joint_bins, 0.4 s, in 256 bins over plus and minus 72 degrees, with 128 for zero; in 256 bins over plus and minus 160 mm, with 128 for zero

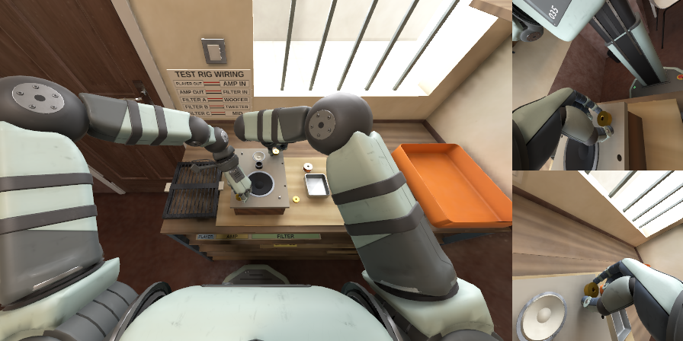R joints 120 -15 37 74 67 -17 41, 575 -76 125, 0 0 -100, 63 -77 0, 16, tips 13 19 104, 12 60 106, 5 37 62, -8 34 55. L joints 125 19 40 106 15 -50 -127, 381 55 126, 0 0 -100, 74 68 -1, 15, tips 12 -20 104, 12 -60 105, 5 -36 62, -8 -34 55. Torso joints 754. Base. Head 0 55. Camera 129 1 636, 57 0 -82, 0 -100 0

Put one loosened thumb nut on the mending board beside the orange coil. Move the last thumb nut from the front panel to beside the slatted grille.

128 128 128 127 128 127 128 51 128 128 128 128 128 128 128 128 128 128 128 128 128 128 128 128 128 128 128 50 128 128 128 128 128 128 128 128 128 128 128 128 128 128 128 128 128 128
